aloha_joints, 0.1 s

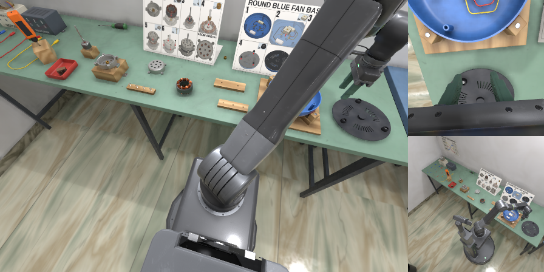R joints 33 43 66 0 71 -122, 512 -373 948, 0 0 -100, 100 -2 0, 48. Torso joints 406. Base. Camera -103 16 1432, 50 14 -86, 26 -97 0
[0.578, 0.750, 1.147, 0.003, 1.247, -2.134, 0.44, 0.406, 0.000, 0.000, 0.000]

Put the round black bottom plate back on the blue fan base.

[0.647, 0.821, 1.020, 0.000, 1.299, -2.202, 0.44, 0.406, 0.000, 0.000, 0.000]
